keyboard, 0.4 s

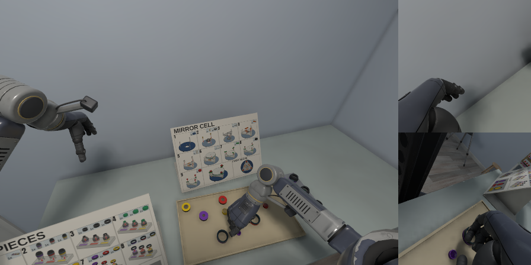R 148 667 270, 0 100 -1, -81 0 -59, 13, tips 17 27 106, 17 67 108, 6 43 74, -10 40 66, -21 39 60. L -332 352 382, 0 100 0, 24 0 -97, 96, tips 15 12 123, 21 -106 124, 4 -106 125, -13 -107 122, -28 -104 102. Base. Camera 716, 0 63 78, 100 0 0

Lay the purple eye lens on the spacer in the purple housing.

R> a1 f15 s1
